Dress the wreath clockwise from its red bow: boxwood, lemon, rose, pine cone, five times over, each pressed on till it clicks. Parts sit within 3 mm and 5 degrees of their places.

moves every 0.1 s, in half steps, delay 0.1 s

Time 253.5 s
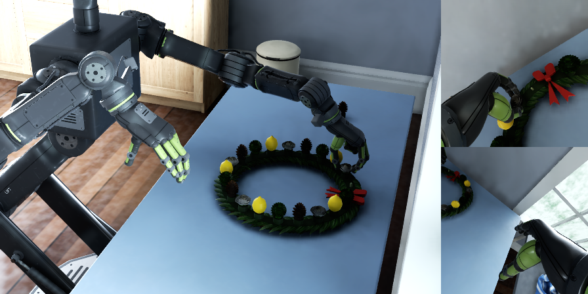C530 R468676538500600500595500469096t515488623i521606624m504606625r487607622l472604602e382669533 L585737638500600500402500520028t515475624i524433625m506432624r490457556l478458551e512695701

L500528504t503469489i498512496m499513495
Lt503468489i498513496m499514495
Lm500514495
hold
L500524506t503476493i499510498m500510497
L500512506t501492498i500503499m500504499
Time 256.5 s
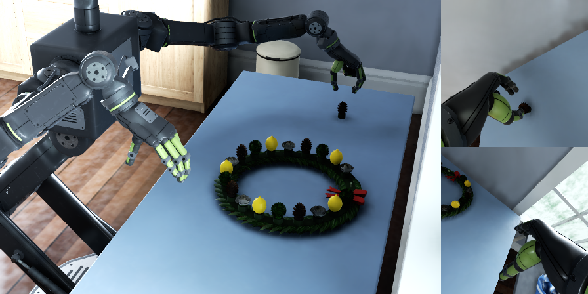C530 R468676538500600500595500469096t515488623i521606624m504606625r487607622l472604602e382669533 L598723733500600500401500512041t515482624i523425626m507425625r490460566l478461559e502689755

L500522516500498500500
L498512504
hold
hold
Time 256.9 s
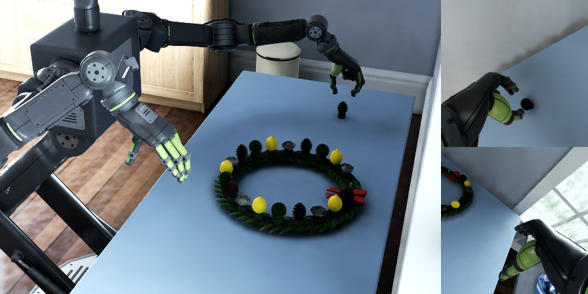C530 R468676538500600500595500469096t515488623i521606624m504606625r487607622l472604602e382669533 L598728737500600500401500511041t515482624i523425626m507425625r490460566l478461559e501691756

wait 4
L498498498
hold
hold
hold
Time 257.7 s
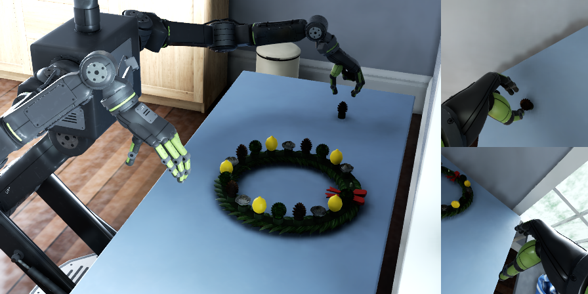C530 R468676538500600500595500469096t515488623i521606624m504606625r487607622l472604602e382669533 L598728736500600500401500511041t515482624i523425626m507425625r490460566l478461559e501691755

L498516502
L498534502i500501500
L498548502t501493499i500504499m500503499r500500499
L498548502t500496500i500505500m500505500r499500500
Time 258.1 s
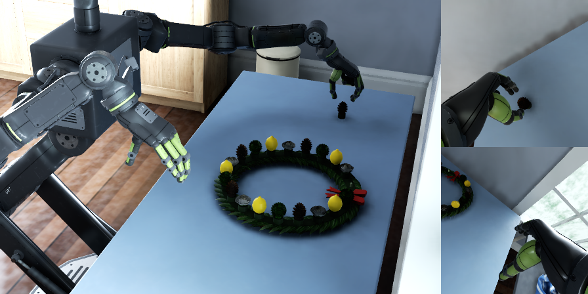C530 R468676538500600500595500469096t515488623i521606624m504606625r487607622l472604602e382669533 L598733736500600500401500511041t515482624i523426626m507425625r490460566l478461559e501692755

L498538500t500496500i500505500r499500500
L498522500t500498501i500504501m500504501r500500501
L498508500t500497500i500505500m500505500
Lt500497500i500506500m500505500
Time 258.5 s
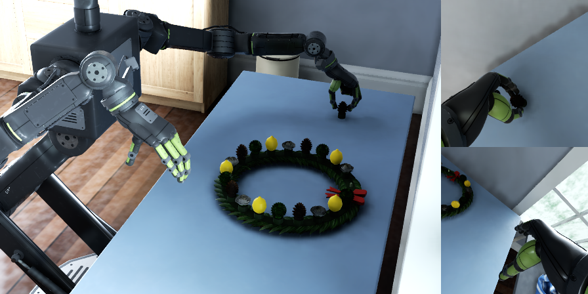C530 R468676538500600500595500469096t515488623i521606624m504606625r487607622l472604602e382669533 L598741737500600500401500511031t515477624i524431626m507431625r490460566l478461559e500696755

L498498500t500499500i500502500m500501500
Lt501488497i499506498m500504498r500500498l501500499
Lt502477494i499510497m499509496r500500497l501500497
L498496502t503470490i498514495m499513494
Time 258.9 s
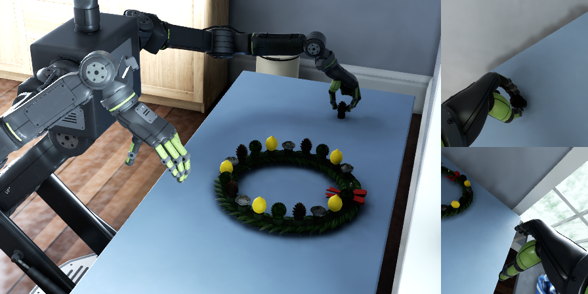C530 R468676538500600500595500469096t515488623i521606624m504606625r487607622l472604602e382669533 L598741737500600500401500511027t515476624i524434626m507433625r490460566l479461559e500696755

L498486502t503472491r500500497
L498474500i498515495m500514495r500500497l501500498
L498464500l501499498
L498460502t503472490r500500497l500499498
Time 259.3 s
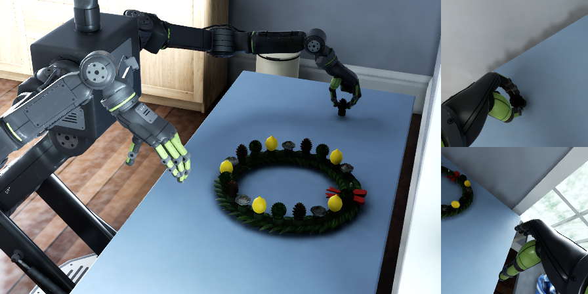C530 R468676538500600500595500469096t515488623i521606624m504606625r487607622l472604602e382669533 L598738736500600500401500511026t515475624i524435625m507433625r490460562l479461556e500695755

L498474502
L498490500r500500497l500500498
hold
Lr500499498l500499498
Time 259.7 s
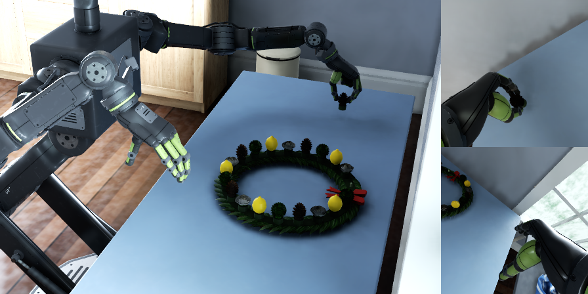C530 R468676538500600500595500469096t515488623i521606624m504606625r487607622l472604602e382669533 L598733737500600500401500511025t515474624i524435625m507433625r490460559l479460553e501693755

L498494500
L498474498500502498500
L496452492500504498500r500499499l500499499e504478506
L494436474500506500500
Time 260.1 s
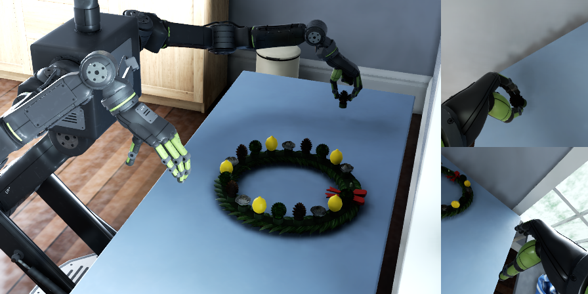C530 R468676538500600500595500469096t515488623i521606624m504606625r487607622l472604602e382669533 L598730736500600500401501512025t515474624i524435625m507433625r490459558l478459552e501693756

L492430450500508500500
L489444416502508500500r499499499
L487462390502508500500
L487480378500508500500
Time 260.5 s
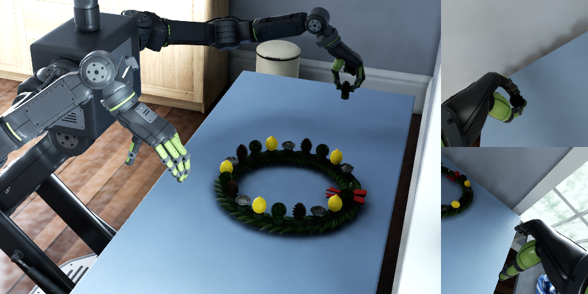C530 R468676538500600500595500469096t515488623i521606624m504606625r487607622l472604602e382668533 L596718722500600501402500517025t515474624i524435625m507433625r490458557l478458551e504688753

L485492376500508502500
L485498374500508502500
L485496376498508500500
L485496376498508500500e522496434
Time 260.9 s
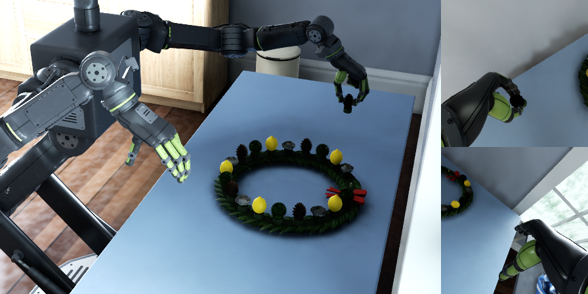C530 R468676538500600500595500469096t515488623i521606624m504606625r487607622l472604602e382668533 L594716693500600500403500523025t515474624i524435625m507433625r490458556l478458551e509689741

L485498376500508500500e521492428
L487498376500508498500
L487498376500508498500
L487496374500508500500
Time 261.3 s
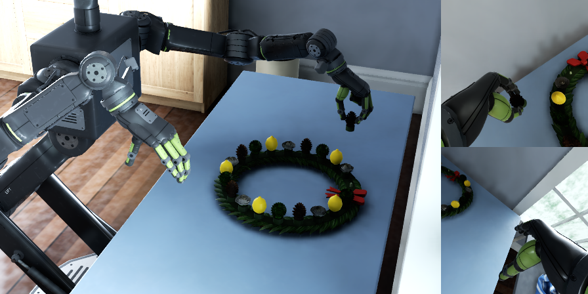C530 R468676538500600500595500469096t515488623i521606624m504606625r487607622l472604602e382669533 L591716665500600500404500529025t515474624i524435625m507433625r490458556l478458551e514688725

L485498378500508500500
L487500386498508500500
L489506400498508500500
L491512420500508498500
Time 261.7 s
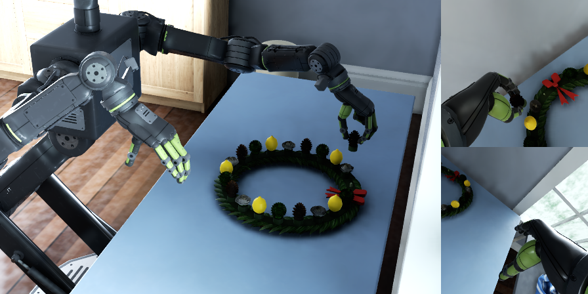C530 R468676537500600500595500469096t515488623i521606624m504606625r487607622l472604602e382669533 L588716638499600500406499535025t515474624i524435625m507433625r490458556l478458551e514685704

L492518440500506498500
L494520464498504500500
L496520484498504500500
L498512498t504472490r500499499
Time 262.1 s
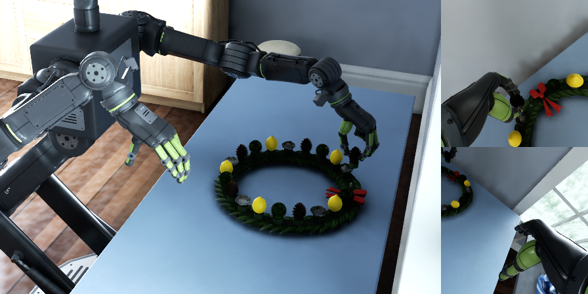C530 R468676537500600500595500469096t515488623i521606624m504606625r487607622l472604602e382669533 L587721626500600500408500539025t515474624i524435625m507433625r490458556l478458551e512683690

hold
hold
hold
hold
hold
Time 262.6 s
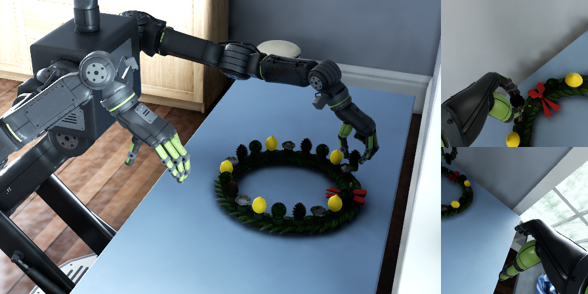C530 R468676538500600500595500469096t515488623i521606624m504606625r487607622l472604602e382669533 L587722626500600500408500540025t516474624i524435625m507433625r490457556l478458551e512684690

L500498504
hold
L498496504
hold
hold
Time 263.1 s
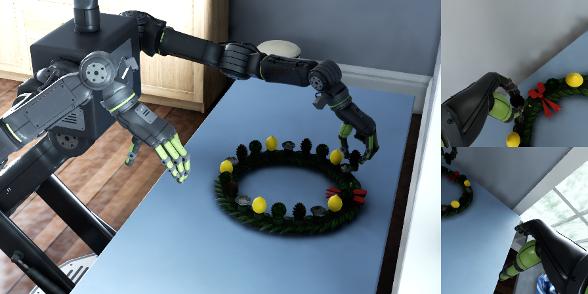C530 R468676538500600500595500469096t515488623i521606624m504606625r487607622l472604602e382669533 L587722626500600500408500540025t516474624i524435625m507433625r490457556l478458551e512684690

L498516502
L498534502
L500540502
L500536502
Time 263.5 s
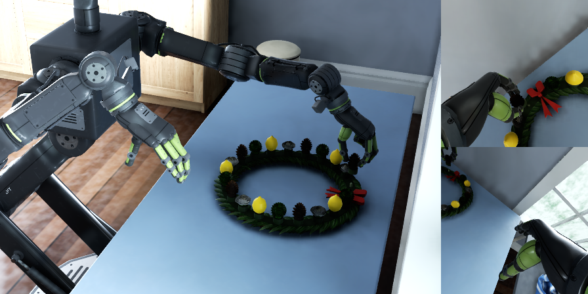C530 R468676538500600500595500469096t515488623i521606624m504606625r487607622l472604602e382669533 L587726626500600500408500540025t516474624i524435625m507433625r490457556l478458551e511686690

L498526502
L498520502
L498516504
L498512502
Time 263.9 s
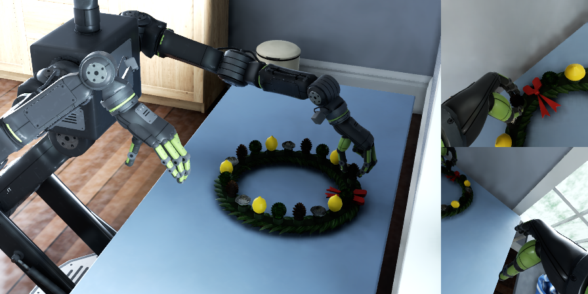C530 R468676538500600500595500469096t515488623i521606624m504606625r487607622l472604602e382669533 L587733626500600500408500540025t516474624i524435625m507433625r490457556l478458551e511689690

L500506502
hold
hold
hold
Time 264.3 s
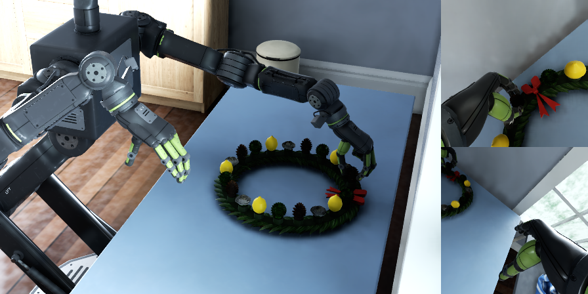C530 R468676538500600500595500469096t515488623i521606624m504606625r487607622l472604602e382669533 L587735626500600500408500540025t516474624i524435625m507433625r490457556l478458551e510690689

L498508504t504469489i497516495m498515494
L498520504t504468488
L500524504
L500530504m500515494
L500530504
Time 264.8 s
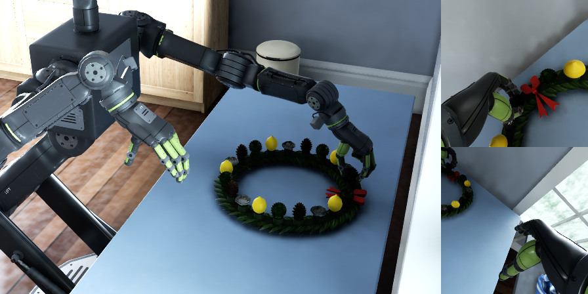C530 R468676538500600500595500469096t515488623i521606624m504606625r487607622l472604602e382669533 L587736626501600499409501540025t516475624i523435625m505434625r490457556l478458551e510691689

L502530504502498502500t503468488
hold
hold
L500514506t502475492i499512496m500511496e502500506
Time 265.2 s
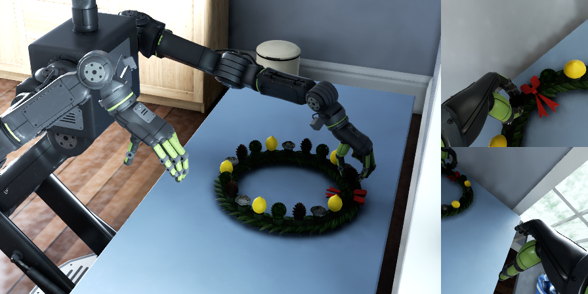C530 R467676538500600500595500469096t515488623i521606624m504606625r487607622l472604602e382669533 L587736626501600499408501540025t516475624i523436625m506435624r490457556l478458551e510690689

L500500506t501491498i500504499m500504499
L500498504t500501500i500499500m500499500
L498496504t500503500i499497500m500497500
L498488504t500504500i499495500m500495500
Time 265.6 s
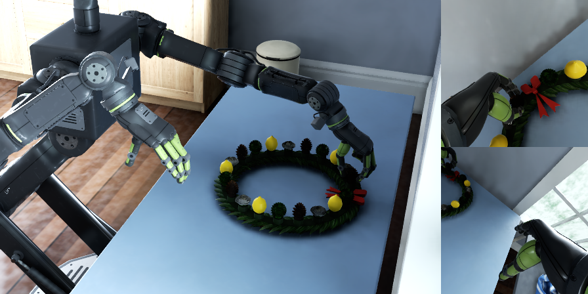C530 R468676537500600500595500469096t515488623i521606624m504606625r487607622l472604602e382669533 L587736626500600500408500540027t516477624i524435625m506434625r490457556l478458551e510689690

L498478504t499506500i500490500m500491500r500502504l501502503
L498458502t499505500m500494500r500501504l500501503
L496440504t499502500i501495500r500502507l500501504
L496418506t500499500l500501502
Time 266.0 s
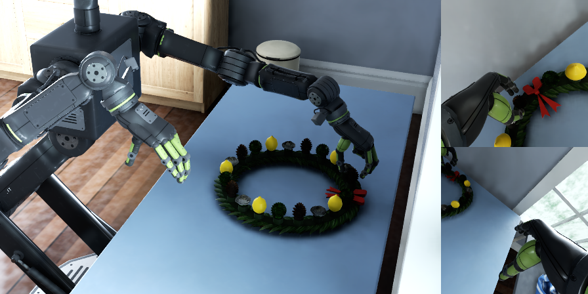C530 R468676538500600500595500469096t515488623i521606624m504606625r487607622l472604602e382669533 L587731626500600500408500539042t515482624i523426625m506426625r490459559l478459553e511688690

L494402512t500505500i500495500m500494500r500500504l501503504
L484390524500502500500t500517500i500483500m500482500r500500502l501502503
L474386542t500519500i500480500m500480500r500500502
L461402568m500485500r500500502l500500502e517476572
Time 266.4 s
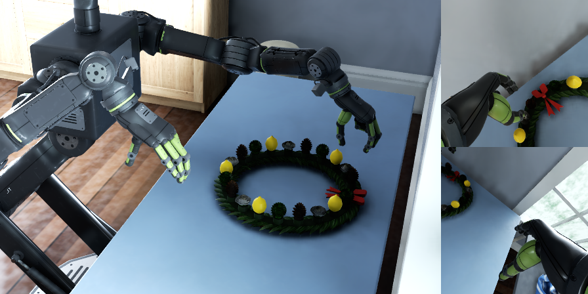C530 R468676537500600500595500469096t515488623i521606624m504606625r487607622l472604602e382669533 L586711629500600500408500540054t515488624i524418626m506419625r490459564l479462557e513680694

L449428588r500500502
L443462596i500499500
L445488594502500502500t500501500l500499501
L453500580
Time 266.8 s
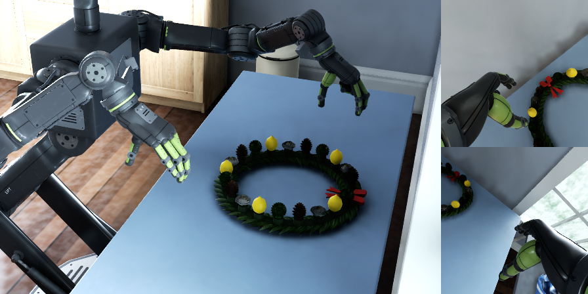C530 R468676538500600500595500469096t515488623i521606624m504606625r487607622l472604602e382668533 L576695645501600499408501540083t515502624i524404625m506404625r490460566l478462559e516679713

L462502562
L474502544
L484500530
L490500516
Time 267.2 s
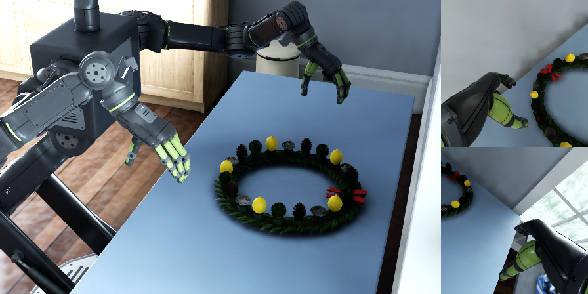C530 R468676538500600500595500469096t515488623i521606624m504606625r487607622l472604602e382668533 L568695659501600500408500540083t515502624i524404626m506404625r490460566l478461560e514684727

L496500506500500500500
hold
hold
hold
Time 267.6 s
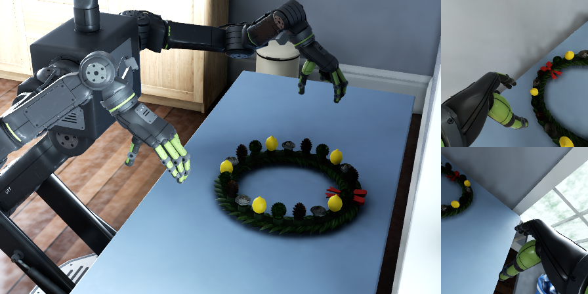C530 R468676538500600500595500469096t515488623i521606624m504606625r487607622l472604602e382668533 L567695661500600500408500540083t515502624i524404626m506404625r490460566l478461560e514684729

hold
hold
hold
hold
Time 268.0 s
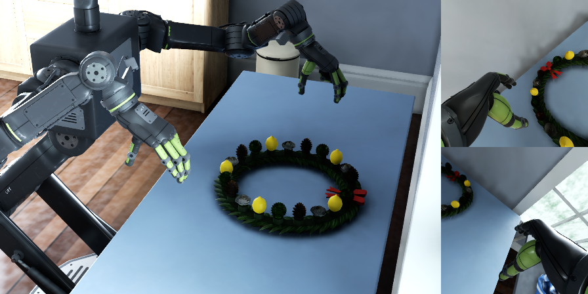C530 R468676538500600500595500469096t515488623i521606624m504606625r487607622l472604602e382668533 L567695661500600500408500540083t515502624i524404626m506404625r490460566l478461560e514684729

hold
hold
hold
hold
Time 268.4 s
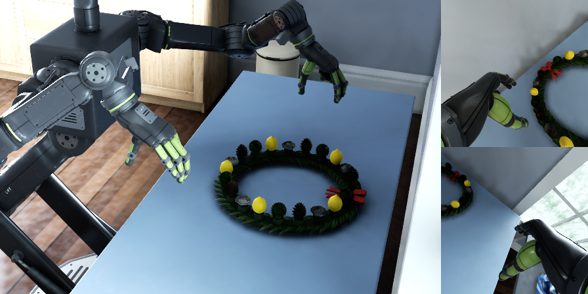C530 R468676538500600500595500469096t515488623i521606624m504606625r487607622l472604602e382668533 L567695661500600500408500540083t515502624i524404626m506404625r490460566l478461560e514684729

done
